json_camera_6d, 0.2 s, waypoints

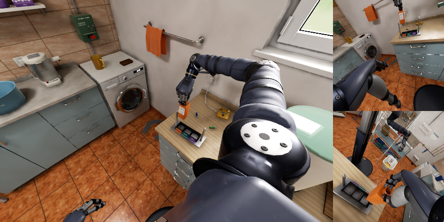R 108 -54 730, 0 69 73, -58 60 -56, 17, tips 16 32 124, 25 63 125, 6 64 124, -10 43 56, -22 42 51. L -261 415 472, 33 59 74, -7 80 -60, 96, tips 15 12 123, 21 -106 124, 4 -106 125, -13 -107 122, -28 -104 102. Base. Head -44 47. Camera 776, 0 -68 -73
{"right": {"position": [0.108, -0.054, 0.730], "rotation": [0.818, 0.417, -0.397, -0.576, 0.597, -0.559], "gripper": 0.017, "thumb": [0.016, 0.032, 0.124], "index": [0.025, 0.063, 0.125], "middle": [0.006, 0.064, 0.124], "ring": [-0.010, 0.043, 0.056], "little": [-0.022, 0.042, 0.051]}, "left": {"position": [-0.261, 0.415, 0.472], "rotation": [0.941, -0.143, -0.305, -0.073, 0.796, -0.601], "gripper": 0.096, "thumb": [0.015, 0.012, 0.123], "index": [0.021, -0.106, 0.124], "middle": [0.004, -0.106, 0.125], "ring": [-0.013, -0.107, 0.122], "little": [-0.028, -0.104, 0.102]}, "base": [0.000, 0.000, 0.000], "head": [-0.766, 0.821]}

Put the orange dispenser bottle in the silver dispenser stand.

{"right": {"position": [0.108, -0.032, 0.755], "rotation": [0.818, 0.418, -0.396, -0.576, 0.597, -0.559], "gripper": 0.002, "thumb": [0.016, 0.046, 0.119], "index": [0.023, 0.057, 0.123], "middle": [0.005, 0.055, 0.121], "ring": [-0.010, 0.043, 0.056], "little": [-0.021, 0.041, 0.052]}, "left": {"position": [-0.261, 0.415, 0.472], "rotation": [0.941, -0.144, -0.305, -0.073, 0.796, -0.601], "gripper": 0.096, "thumb": [0.015, 0.012, 0.123], "index": [0.021, -0.106, 0.124], "middle": [0.004, -0.106, 0.125], "ring": [-0.013, -0.107, 0.122], "little": [-0.028, -0.104, 0.102]}, "base": [0.000, 0.000, 0.000], "head": [-0.766, 0.821]}
